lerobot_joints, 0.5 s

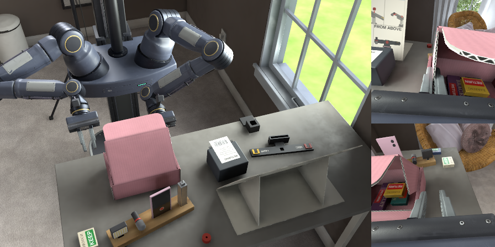R joints 67 83 68 137 12 -71 80, 485 -203 135, 87 4 -49, 5 -100 0, 24. L joints 16 78 32 120 5 -94 131, 534 73 113, 97 2 -25, 3 -100 2, 2. Torso joints 548. Base. Camera 1434 -157 1179, -66 22 -72, 31 95 1
{"right_j1.pos": 67.4, "right_j2.pos": 83.2, "right_j3.pos": 67.9, "right_j4.pos": 136.8, "right_j5.pos": 11.9, "right_j6.pos": -71.1, "right_j7.pos": 80.1, "right_grip.pos": 22, "left_j1.pos": 15.9, "left_j2.pos": 77.7, "left_j3.pos": 31.7, "left_j4.pos": 120.2, "left_j5.pos": 4.7, "left_j6.pos": -93.7, "left_j7.pos": 130.5, "left_grip.pos": 2, "t1.pos": 547.6, "forward.pos": 0.0, "left.pos": 0.0, "turn_left.pos": 0.0}

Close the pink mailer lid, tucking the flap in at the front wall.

{"right_j1.pos": 61.3, "right_j2.pos": 59.2, "right_j3.pos": 89.6, "right_j4.pos": 124.6, "right_j5.pos": 66.0, "right_j6.pos": -63.8, "right_j7.pos": 61.6, "right_grip.pos": 0, "left_j1.pos": 15.9, "left_j2.pos": 77.9, "left_j3.pos": 31.5, "left_j4.pos": 120.1, "left_j5.pos": 4.5, "left_j6.pos": -94.1, "left_j7.pos": 130.6, "left_grip.pos": 0, "t1.pos": 547.4, "forward.pos": 0.0, "left.pos": 0.0, "turn_left.pos": 0.0}
